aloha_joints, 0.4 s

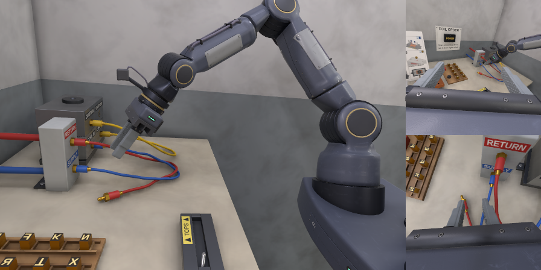R joints 14 35 19 93 -44 26 12, 623 -200 110, 56 17 -81, 29 -96 0, 33. L joints 37 -30 -2 142 80 68 62, 331 202 323, 80 -60 -7, -59 -80 9, 110. Torso joints 508. Base. Camera 526 350 348, -16 -93 -33, -99 14 10
[0.647, -0.528, -0.035, 2.472, 1.392, 1.194, 1.076, 1.00, 0.239, 0.602, 0.337, 1.617, -0.764, 0.446, 0.203, 0.30, 0.508, 0.000, 0.000, 0.000]

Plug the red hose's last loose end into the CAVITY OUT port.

[0.647, -0.529, -0.035, 2.472, 1.392, 1.194, 1.076, 1.00, 0.404, 0.668, 0.478, 1.702, -0.741, 0.375, -0.068, 0.30, 0.508, 0.000, 0.000, 0.000]
